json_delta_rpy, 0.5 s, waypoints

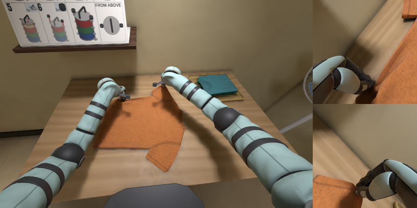R 710 -106 835, 17 0 -99, 99 -1 17, 0, tips 14 33 105, 18 41 105, 4 40 106. L 645 138 797, 1 0 -100, -99 11 -1, 0, tips 12 -40 103, 19 -37 104, 4 -39 105. Base. Head -5 42. Camera 159 -7 1332, 62 -7 -78, -9 -100 1

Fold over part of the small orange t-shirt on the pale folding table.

{"right": {"position": {"x": -10.4, "y": 1.4, "z": 16.7}, "rotation": {"roll": 0.1, "pitch": 0.0, "yaw": -1.4}, "thumb": {"thumb_x": 0.2, "thumb_y": 12.5, "thumb_z": -4.4}, "index": {"index_x": -1.0, "index_y": -6.2, "index_z": -2.5}, "middle": {"middle_x": 0.2, "middle_y": -5.4, "middle_z": -2.7}}, "left": {"position": {"x": -5.1, "y": 0.9, "z": 17.1}, "rotation": {"roll": -0.2, "pitch": -2.1, "yaw": 0.1}, "thumb": {"thumb_x": 3.0, "thumb_y": -13.9, "thumb_z": -6.3}, "index": {"index_x": -2.8, "index_y": 9.0, "index_z": -4.6}, "middle": {"middle_x": 0.5, "middle_y": 5.3, "middle_z": -2.8}}, "base": {"forward": 0.2, "left": 0.0, "turn_left": 0.0}}
